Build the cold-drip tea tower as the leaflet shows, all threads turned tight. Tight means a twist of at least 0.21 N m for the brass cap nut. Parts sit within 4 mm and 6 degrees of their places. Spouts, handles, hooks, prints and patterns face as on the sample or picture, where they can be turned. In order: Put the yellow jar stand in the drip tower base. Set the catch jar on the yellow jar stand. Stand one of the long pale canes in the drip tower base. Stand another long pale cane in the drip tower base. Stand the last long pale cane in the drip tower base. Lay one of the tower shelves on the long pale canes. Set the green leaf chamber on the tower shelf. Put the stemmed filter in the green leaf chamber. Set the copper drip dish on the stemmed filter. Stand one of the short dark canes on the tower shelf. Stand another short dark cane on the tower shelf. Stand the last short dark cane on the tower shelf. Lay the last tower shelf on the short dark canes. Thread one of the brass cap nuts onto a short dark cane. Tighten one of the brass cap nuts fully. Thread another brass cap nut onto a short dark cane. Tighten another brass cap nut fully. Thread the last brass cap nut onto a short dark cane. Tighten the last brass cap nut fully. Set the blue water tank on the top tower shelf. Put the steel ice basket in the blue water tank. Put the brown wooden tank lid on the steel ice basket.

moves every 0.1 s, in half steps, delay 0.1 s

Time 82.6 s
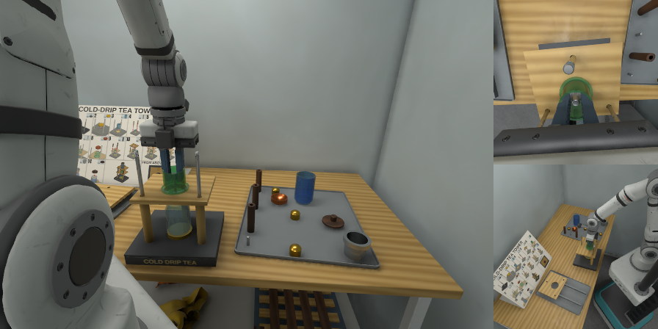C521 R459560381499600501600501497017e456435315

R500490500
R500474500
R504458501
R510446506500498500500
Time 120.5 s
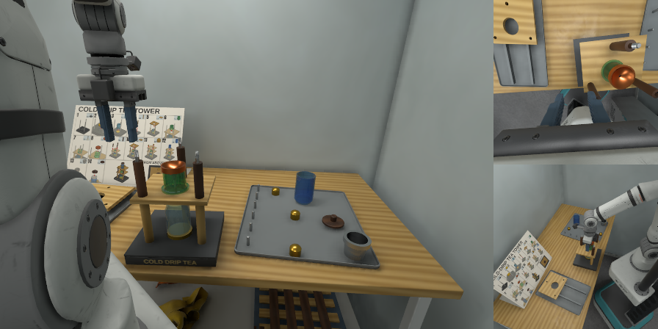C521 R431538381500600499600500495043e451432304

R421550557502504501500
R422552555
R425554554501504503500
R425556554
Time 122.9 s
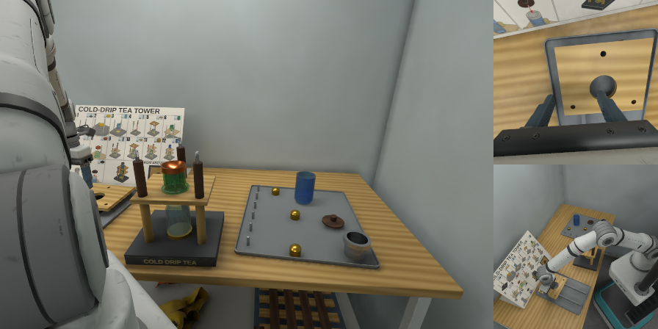C521 R371590425501600500599499484070e410478360

R502542501501500503500
R500536500
R500522500
R500510500
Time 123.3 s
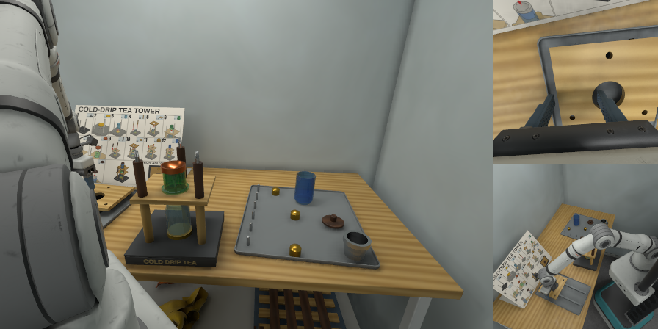C521 R371598425499600500599501484070e409482362

hold
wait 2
R500500500500500500460
R500500500500500500460
R500500500500500500460
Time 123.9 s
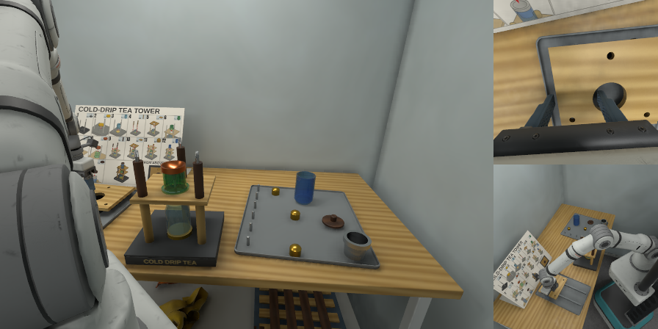C521 R371598425499600500599501484070e409482362

R500500500500500500460
R500500500500500500460
R500500500500500500490
R500496500500500500490
R500482500500498500490
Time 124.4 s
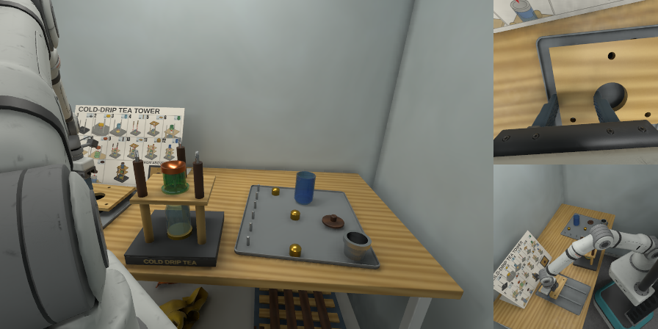C521 R371598425499600500599501484055e409482362

R500460500
R503430497501500498500
R506406496
R515394491
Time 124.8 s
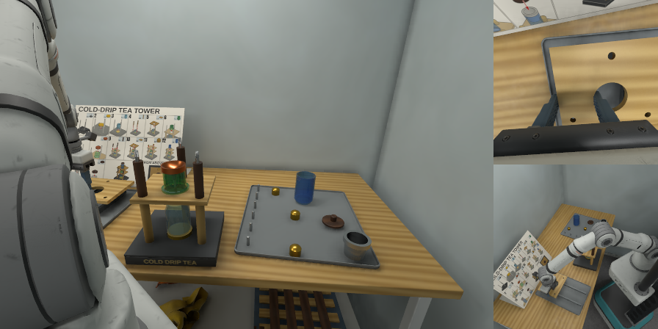C521 R371590425500600500599501485055e411478359

R526394484498498499500
R539400477498496499500
R551406469
R562416463500496500500
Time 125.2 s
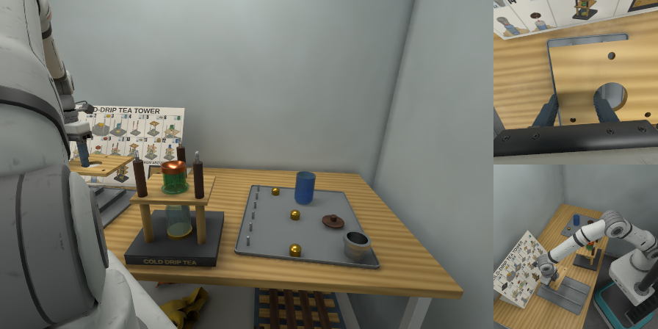C521 R376568422500600500599500486055e417464351

R570424459
R578432456499496497500
R581440453499496497500
R585448450499496497500
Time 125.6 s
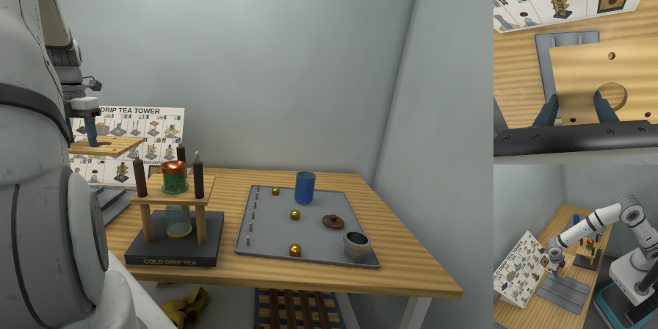C521 R391551413500600500599500489055e429449339

R589454450498496499500
R590460448500496500500
R593466447501496498500
R593472447499496497500
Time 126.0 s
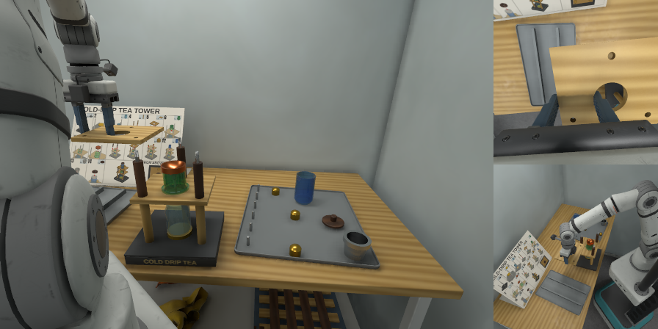C521 R410541402499600500600501492055e440439325

R594476447499496497500
R594482447
R591486446501496498500
R580494452
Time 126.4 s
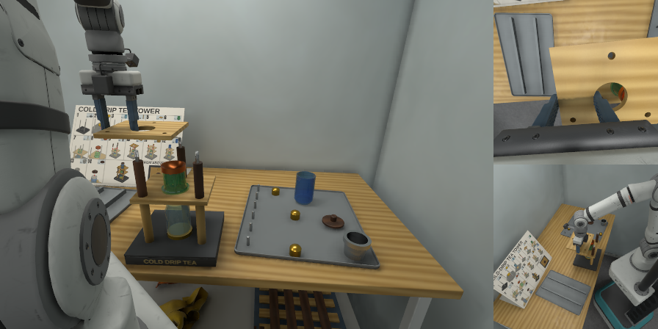C521 R430535390500600500600500494055e450434310

R567500462498496499500
R546506476
R528508485
R511506494
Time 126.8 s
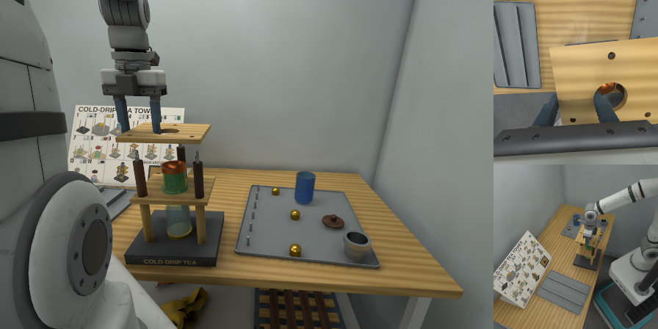C521 R444535382499600500600501497055e454432300

hold
R500498500501500498500
hold
R500498500
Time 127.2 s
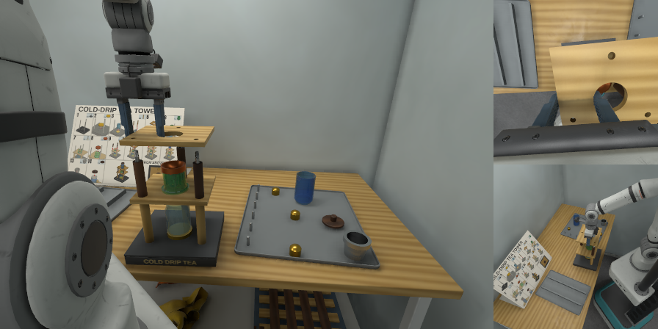C521 R446536381500600500600500497055e454432300

R501502503
R501512503
R499522502501500503500
R500526500
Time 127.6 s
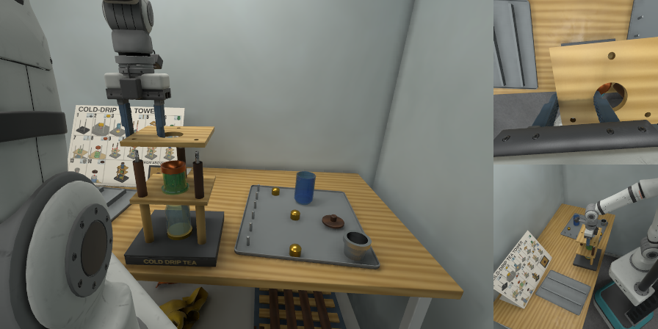C521 R446538381500600500600500497055e454432301

R501526498500500500500
R501524498
R500520500
R500512500
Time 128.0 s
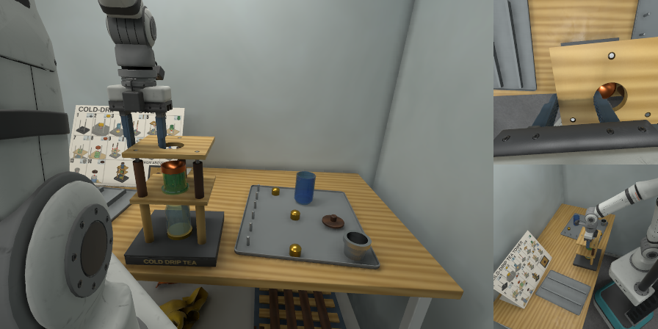C521 R446543381499600500600501497055e454432304

hold
hold
hold
R500506500
R500510500
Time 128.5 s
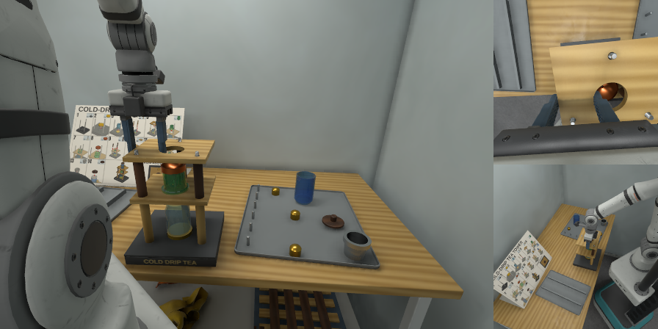C521 R446545381499600500600501497055e453432305

R500508500
hold
hold
R500502500500500500513
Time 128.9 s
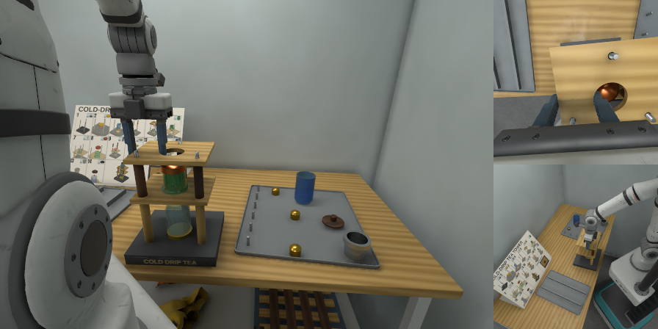C521 R446546381499600500600501497055e453433306

hold
hold
hold
R500492500
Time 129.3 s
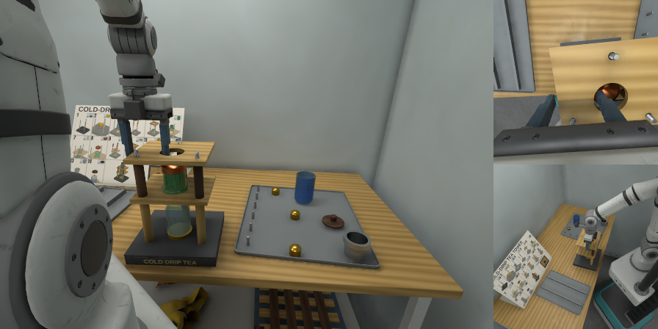C521 R446546381499600500600501497068e453433306

R500478500
R514468503
R533466509500496500500
R560470518500490500475
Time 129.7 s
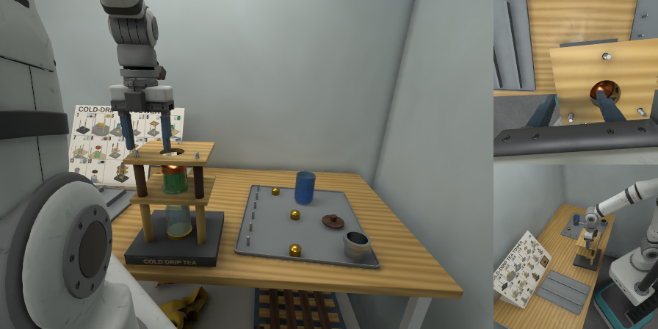C521 R448541381499600500600501497068e454432304

R585476525500482500500
R600482530500476500500
R607492530499472497500
R608500531501470498500
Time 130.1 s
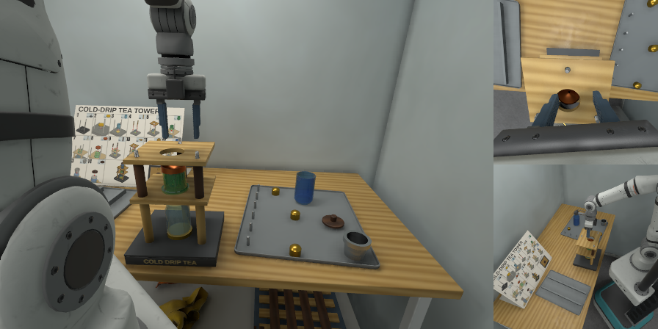C521 R469537387499600500599501515047e458433307

R608506531501470498500
R608512531501470498500
R606518532499470497500
R604526531499470497500
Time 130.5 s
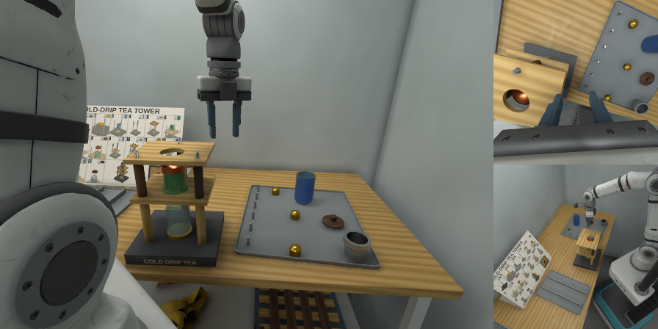C521 R493539394499600499593501537043e465436317

R602534530501470498500
R598544529500470500500
R595552527500468500500
R590562528501468498500
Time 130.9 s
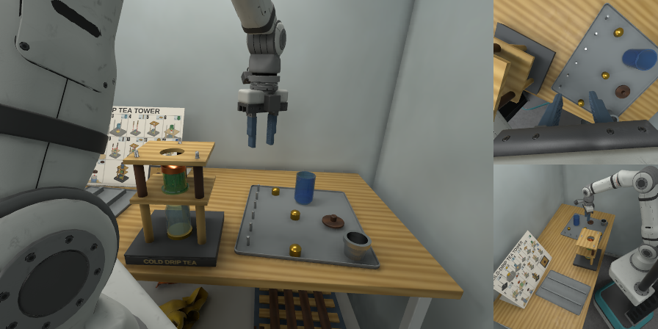C521 R514548400499600499582502557043e477442329

R583572525501470498500
R571582522501470498500
R562592518503470499500
R550598514503470499500
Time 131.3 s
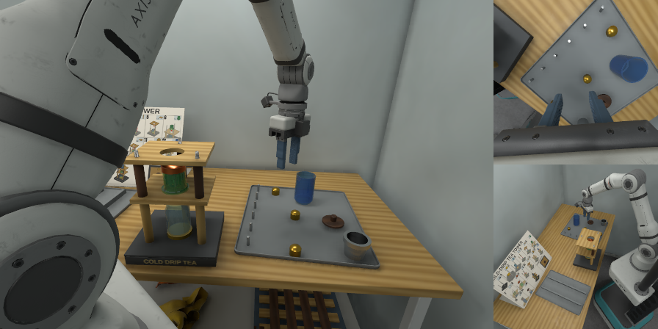C521 R529562404499600499569501572043e486450338

R537602510501470498500
R524596510501472498500
R513582505501474498500
R506562500500480500500
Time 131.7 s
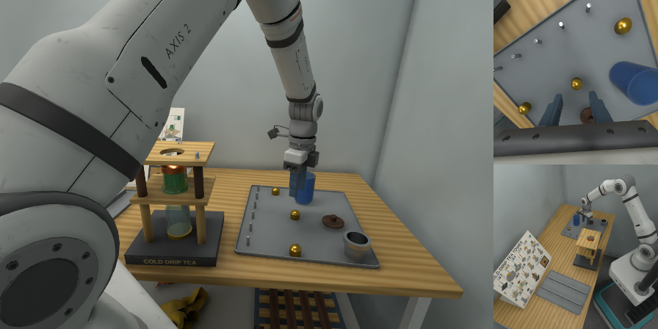C521 R537585406500600499550501587043e497464349

R502542501500488500500
R500524500
R500510500
hold
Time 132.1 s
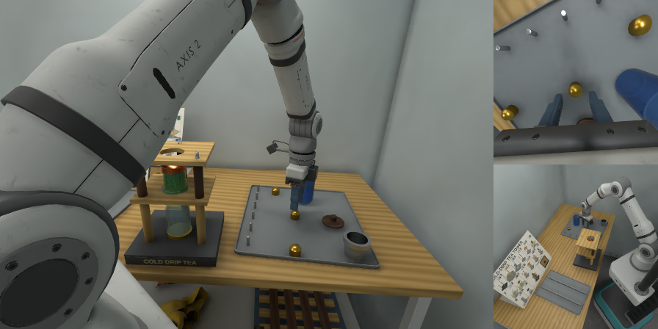C521 R537592406500600499545501589043e499467352

hold
hold
R498510499500498500500
R498522499
R498532499
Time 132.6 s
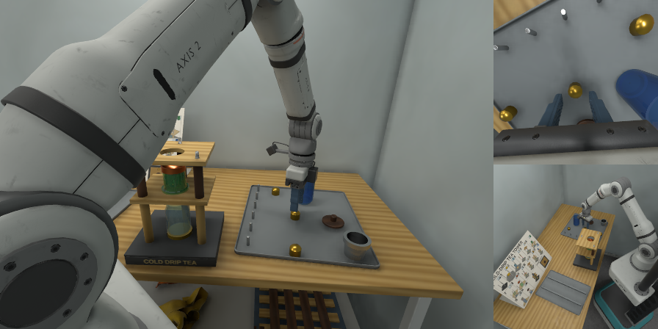C521 R537593406500600499545501589043e499468352

R500536500
R500530500
R500520500
R500510500
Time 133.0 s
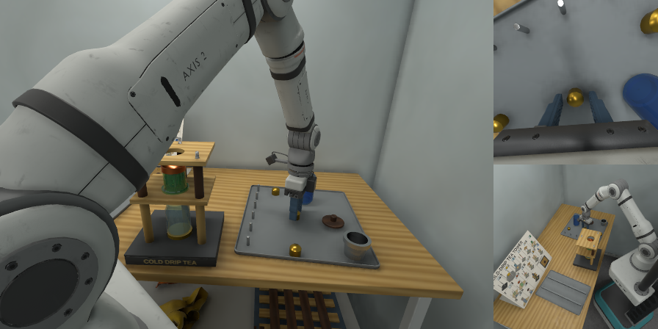C521 R537600406500600499545501589043e500472354

R500502500503500499500
hold
R501498498500500500500
hold
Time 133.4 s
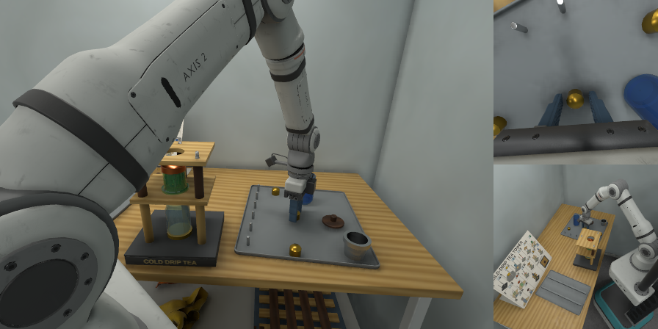C521 R537601406500600500545500589043e501472355

R500500500
R498500499500500500460
R498500499500500500460
R500498500500500500460
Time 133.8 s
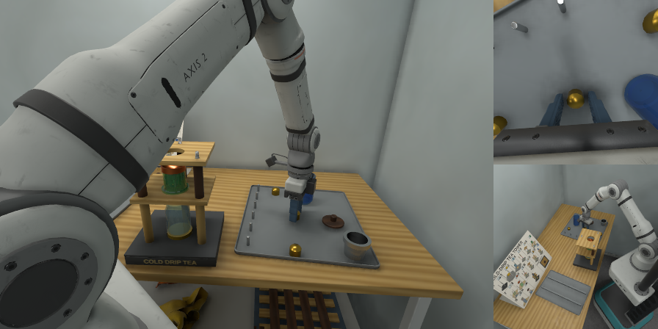C521 R537601406500600500545500590036e501472355

hold
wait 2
R500498500
R498484499
R496468499500498500500
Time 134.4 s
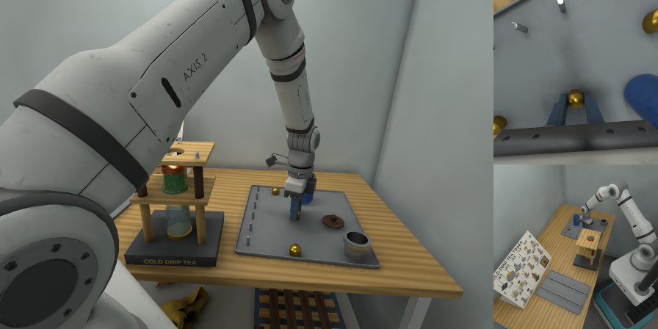C521 R537601406500600500545500590027e501472355

R482450491500492500500
R467438480500484500500
R453426472500472500500
R442422466500462500500
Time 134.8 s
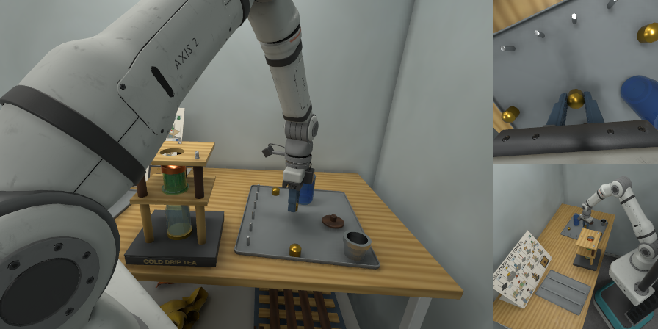C521 R533591404500600500539500592027e496465350

R437422464499456502500
R435422463497452501500
R436422461498452499500
R434424461500452500500
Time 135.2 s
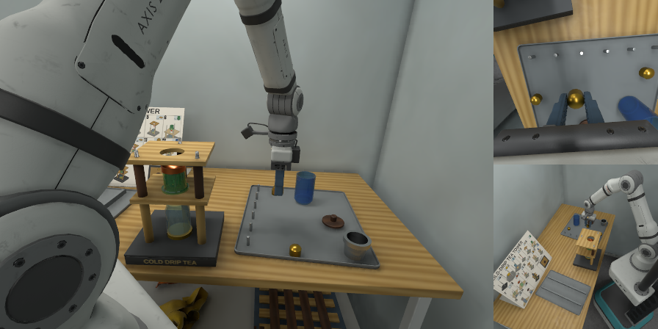C521 R520574397500600500508500600027e485451339

R434426461499452502500
R433426462499450502500
R433426462499450502500
R431426462500452500500
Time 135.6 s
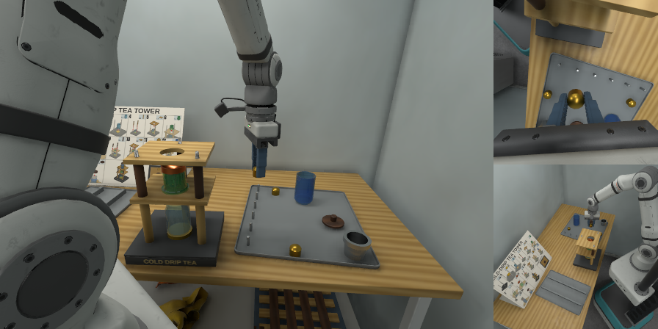C521 R506558388500600500472500596027e473439324

R431428462500452500500
R430430461497452501500
R432432460497452501500
R435434463499452502500
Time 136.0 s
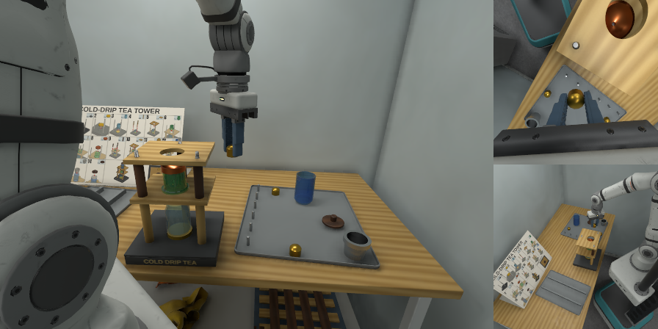C521 R490542380501600500439500579027e462433307

R442444466499456502500
R450456474500462500500
R464474481500472500500
R477488487499482502500
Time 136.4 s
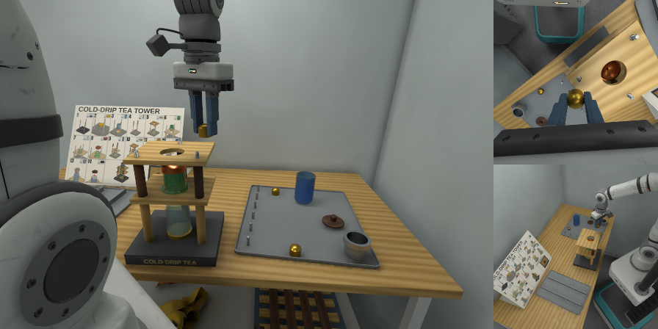C521 R478530373501600500417501556027e456431291

R490496494499492502500
hold
hold
hold
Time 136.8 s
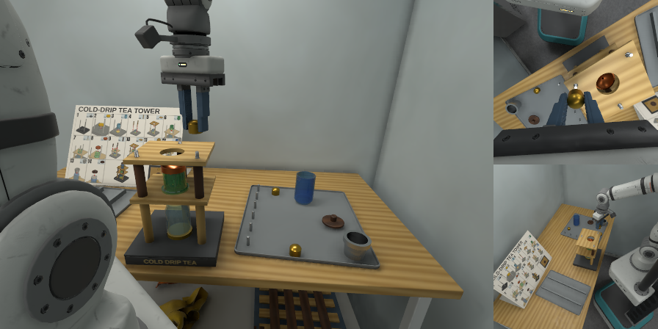C521 R475529371500600500413500548027e455431288

R501512503
R499526502
R500536500
R501538498
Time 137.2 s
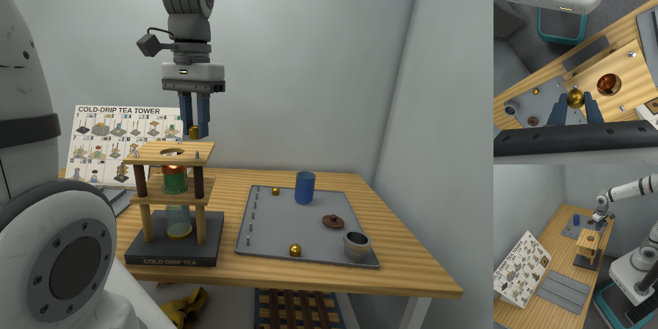C521 R475532371500600500413500549027e456431290

R500532500
R500526500
R500522500
R500516500
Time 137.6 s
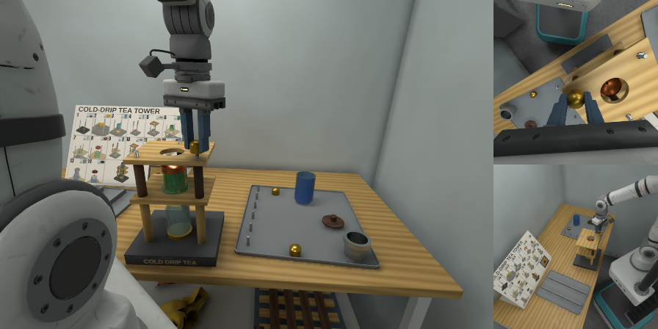C521 R475539371500600500413500549027e457431294

R500510500
hold
hold
R500502500500544500500
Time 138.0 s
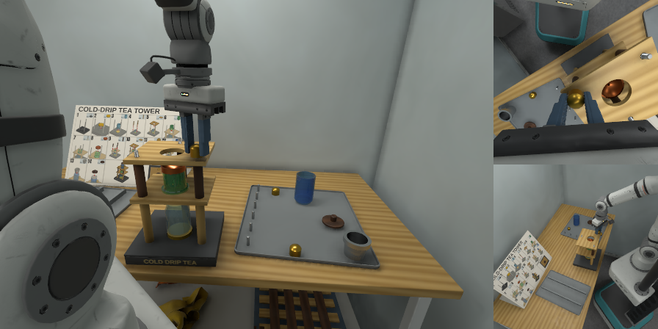C521 R475541371500600500413500549027e457431295

R500502500500590500500
R500502500500610500500
R500502500500612500500
R500502500500612500500
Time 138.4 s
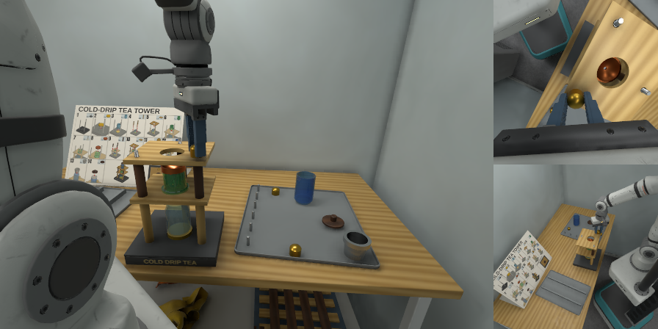C521 R475541371500600500458500591027e457431295

R500502500500612500500
R500502500500612500500
R500502500500612500500
R500502500500612500500
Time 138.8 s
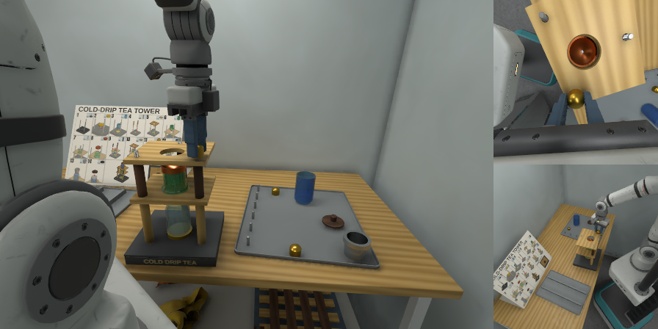C521 R475541371500600500548500588027e457431295

R500502500500612500500
R500502500500612500500
R500502500500610500500
R500502500500610500500
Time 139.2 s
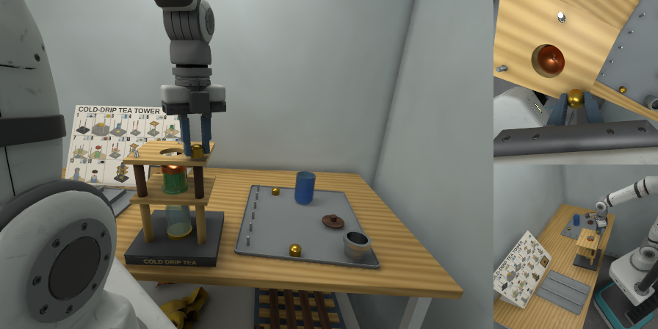C521 R475541371500600500594500534027e457431295

R500502500500612500500
R500502500500612500500
R500502500500612500500
R500502500500612500500
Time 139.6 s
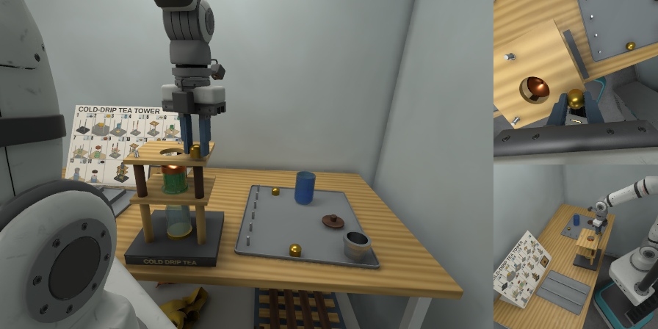C521 R475541371500600500589500455027e457431295

R500502500500612500500
R500502500500612500500
R500500500500612500500
R500500500500612500500
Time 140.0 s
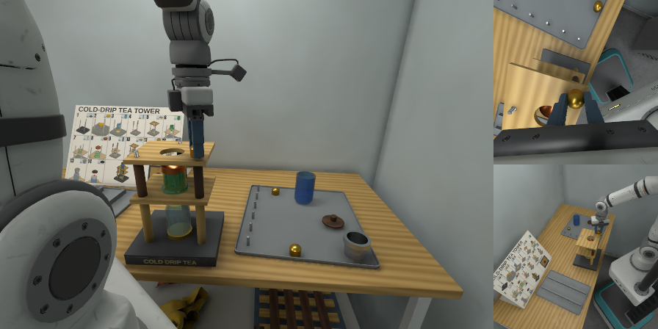C521 R475541371500600500527500404027e457431295

R500500500500610500500
R500500500500610500500
R500500500500610500500
R500500500500610500500
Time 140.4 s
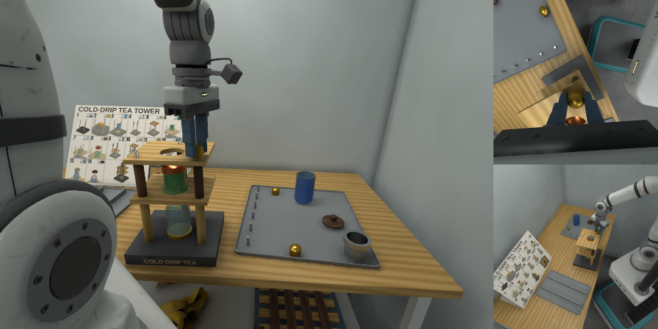C521 R475541371500600500447500415027e457431295

R500500500500610500500
R500500500500610500500
R500500500500604500500
R500500500500566500500
